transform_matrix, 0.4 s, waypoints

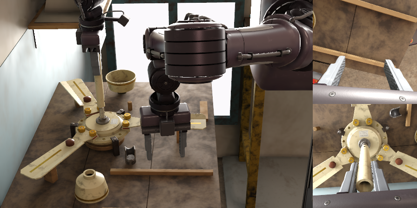R 544 -93 236, 0 0 -100, -1 100 0, 22. L 347 170 143, 0 -1 -100, -98 -18 0, 67. Base. Camera 290 1168 861, 6 -86 -50, -100 -6 -3
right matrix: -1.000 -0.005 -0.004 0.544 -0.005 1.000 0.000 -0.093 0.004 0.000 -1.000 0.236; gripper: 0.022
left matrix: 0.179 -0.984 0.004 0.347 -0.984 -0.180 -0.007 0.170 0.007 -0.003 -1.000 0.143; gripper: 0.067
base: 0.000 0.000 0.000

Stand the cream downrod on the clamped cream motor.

right matrix: -1.000 -0.005 -0.002 0.544 -0.005 1.000 0.001 -0.093 0.002 0.001 -1.000 0.226; gripper: 0.010
left matrix: 0.179 -0.984 0.004 0.347 -0.984 -0.179 -0.007 0.170 0.008 -0.003 -1.000 0.142
